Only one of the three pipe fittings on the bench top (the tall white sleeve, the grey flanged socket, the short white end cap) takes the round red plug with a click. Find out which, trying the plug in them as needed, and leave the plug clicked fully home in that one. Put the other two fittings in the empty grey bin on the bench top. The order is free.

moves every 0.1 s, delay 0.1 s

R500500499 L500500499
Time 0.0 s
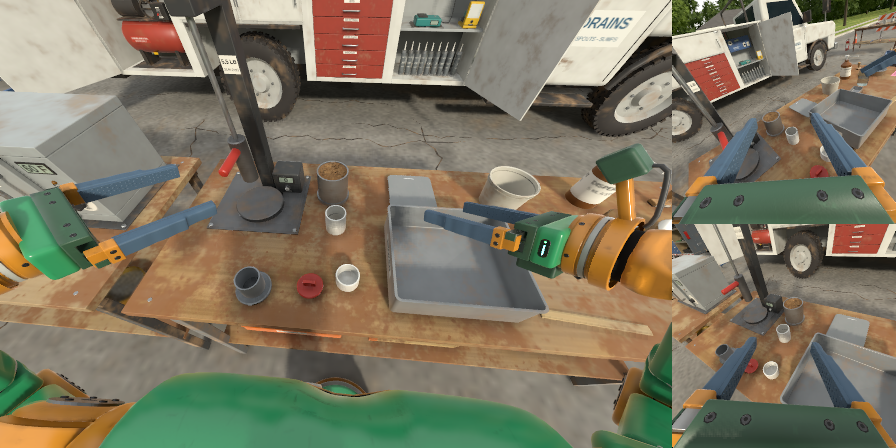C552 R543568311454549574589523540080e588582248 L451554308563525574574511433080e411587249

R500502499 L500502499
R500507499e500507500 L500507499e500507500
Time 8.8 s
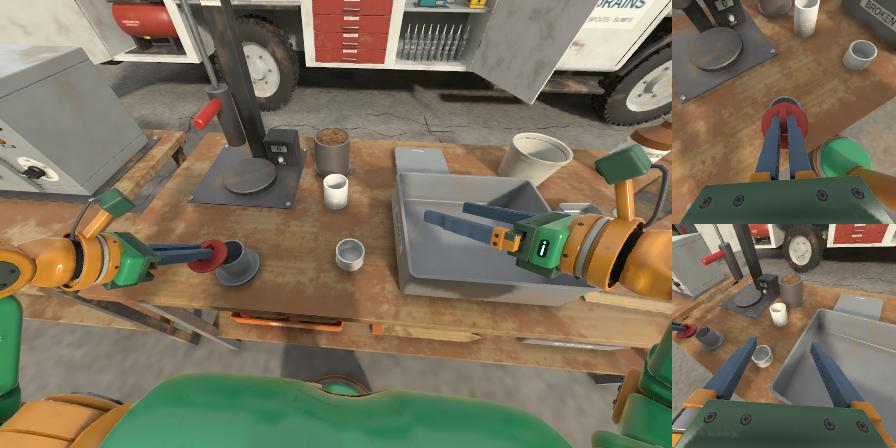C552 R543568311454549574589523540080e588582248 L438596310534578553585499447009e407582242

L510503514
L506505509501500500500
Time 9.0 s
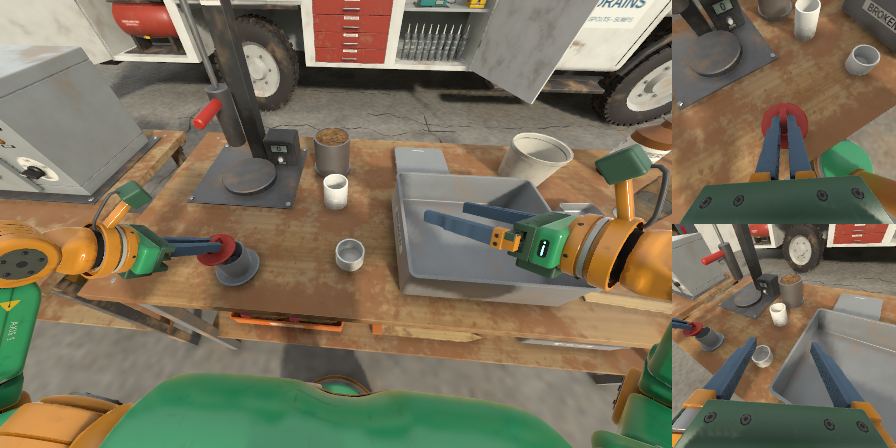C552 R543568311454549574589523540080e588582247 L440597313534578553585499447009e405580244

L504507504
L502509501
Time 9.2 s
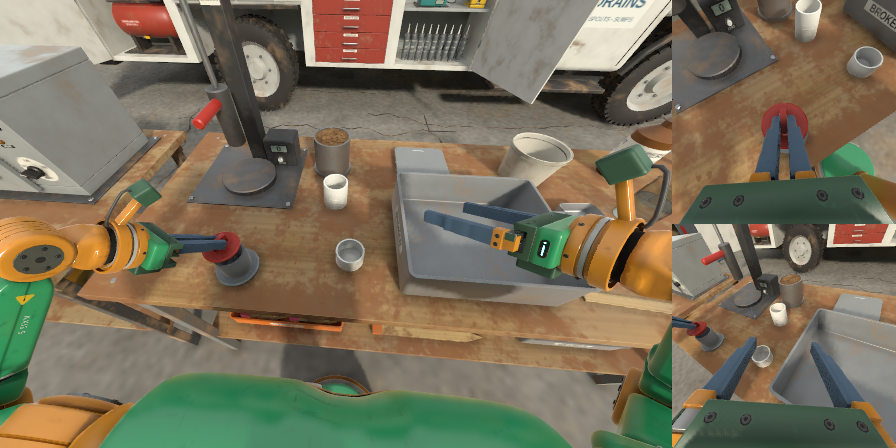C552 R543568311454549574589523540080e588582248 L441598315534578553585500447009e406580244

L501510499
L500510499
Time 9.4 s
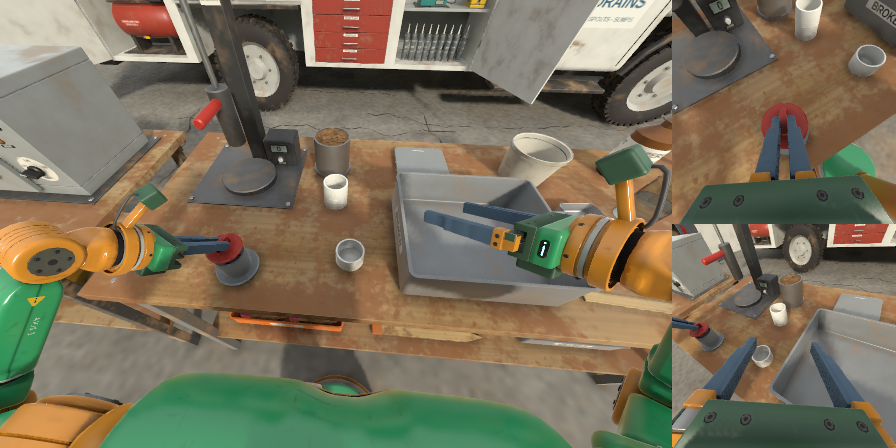C552 R543568311454549574589523540080e588582248 L441600315534577554585500447009e406582243

hold
hold
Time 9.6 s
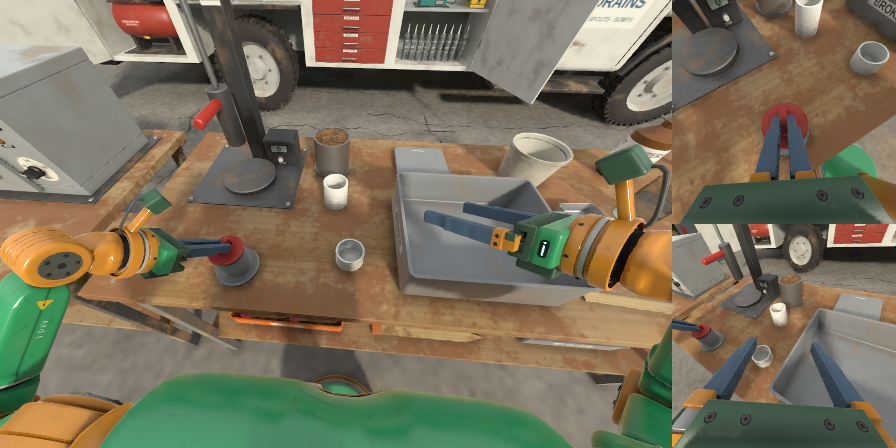C552 R543568311454549574589523540080e588582248 L441602315534577554585500447009e407583242

L500500499
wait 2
L500502499
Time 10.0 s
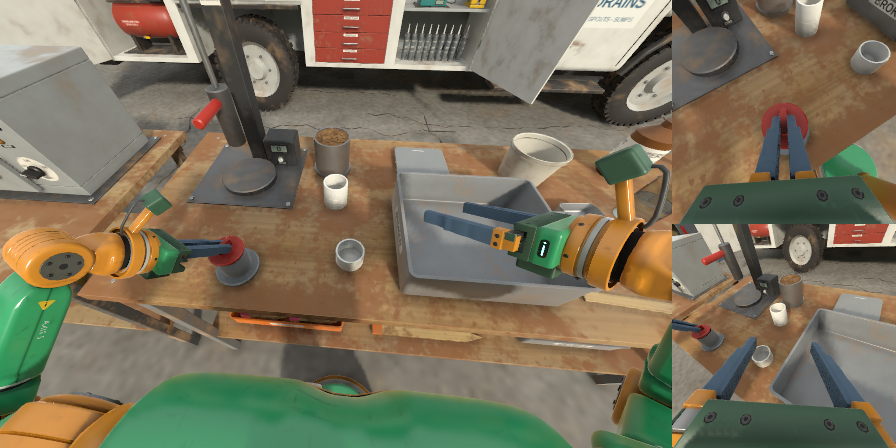C552 R543568311454549574589523540080e588582248 L441602315534577554585500447009e407583242

L500504499
L500505499
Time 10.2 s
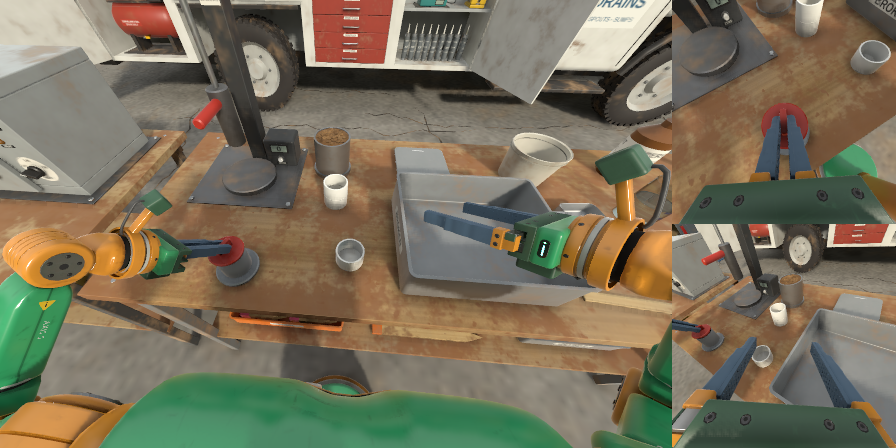C552 R543568311454549574589523540080e588582248 L441603315534577554585500447009e407583242

L500505499
L500506499
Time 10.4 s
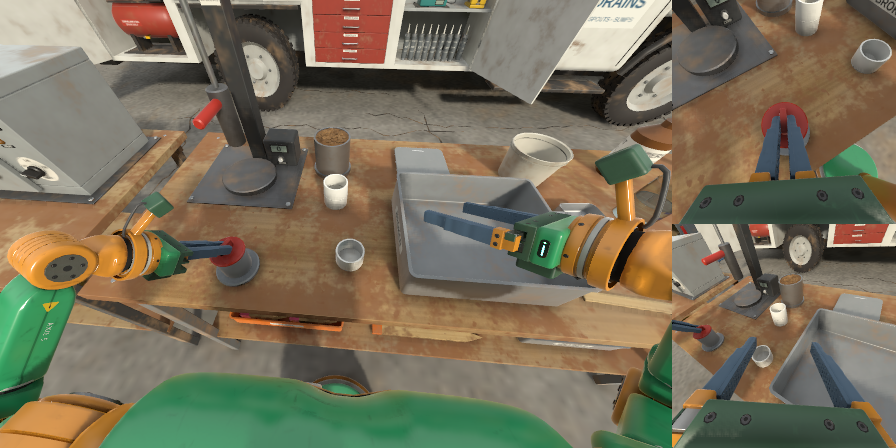C552 R543568311454549574589523540080e588582248 L441603315534577554585500447009e407584242

L500508499
L500510499
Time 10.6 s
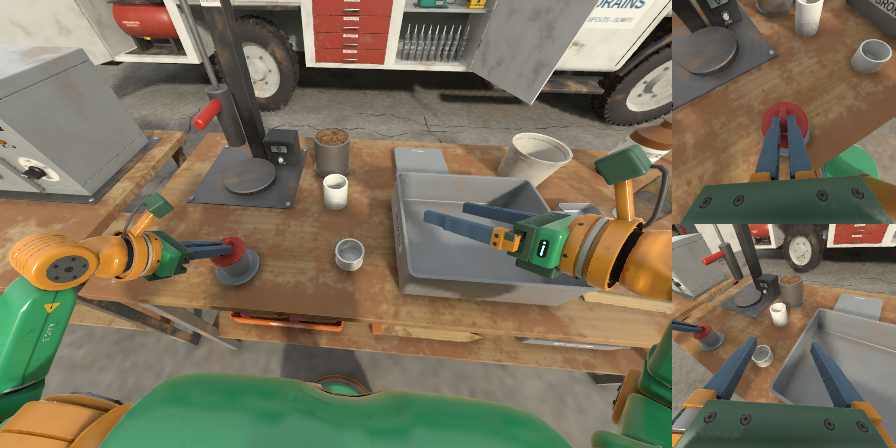C552 R543568311454549574589523540080e588583248 L441603316534576555585500447009e407584242

L500511499
L500512499
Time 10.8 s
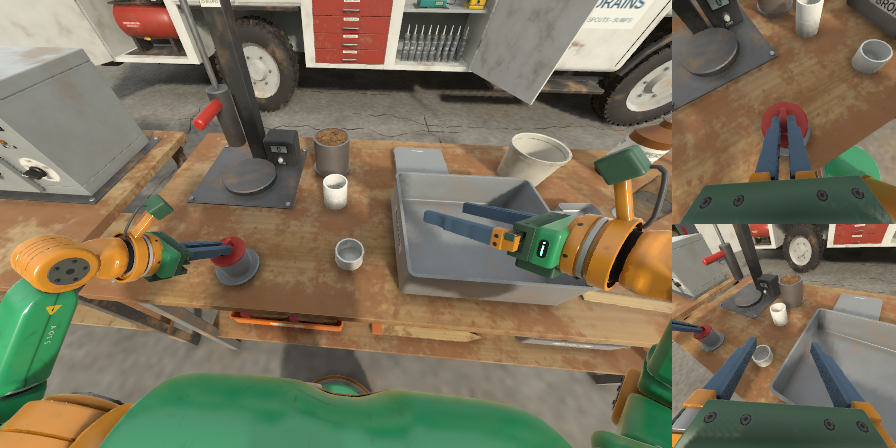C552 R543568311454549574589523540080e588583248 L441604316534576555585500447009e408584242

L500514499
L499501501499500500500
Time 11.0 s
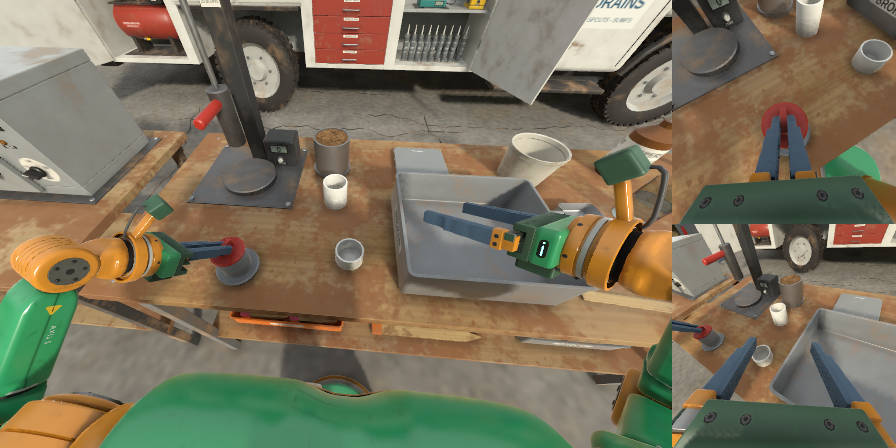C552 R543568311454549574589523540080e588583249 L440604316534576556585501447009e408585241

L498502502500500500500
hold
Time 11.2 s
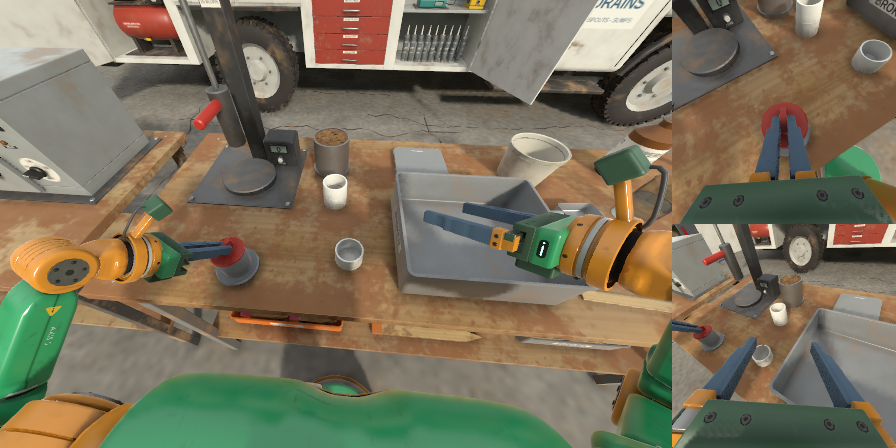C552 R543568311454549574589523540080e588582248 L440603316534576555585500447009e408584241

hold
hold
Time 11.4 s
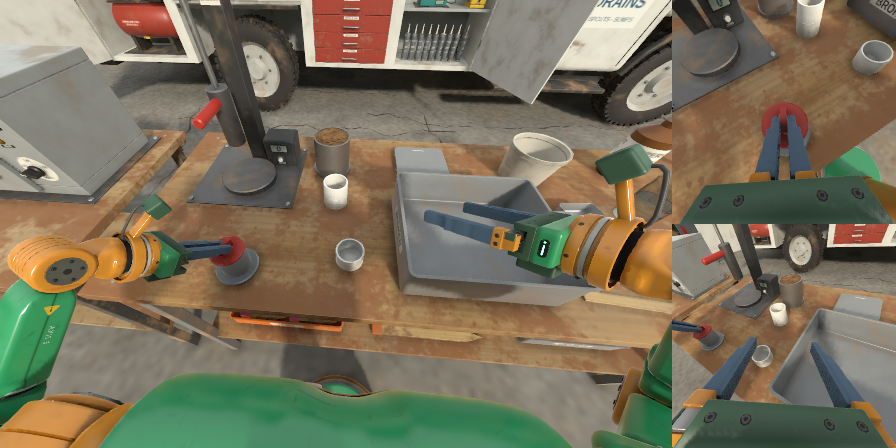C552 R543568311454549574589523540080e588582248 L440603316534576556585500447009e408584241

hold
L500496499
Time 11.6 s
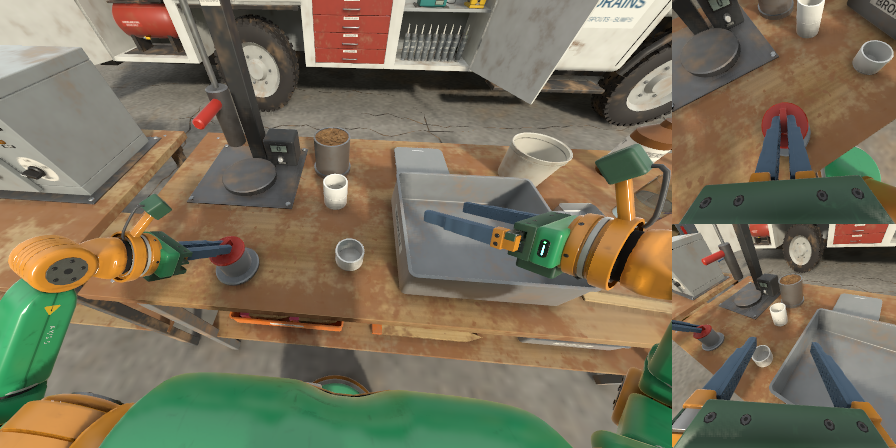C552 R543568311454549574589523540080e588582248 L440603316534576556585500447009e408584241

L500492499
L500492499
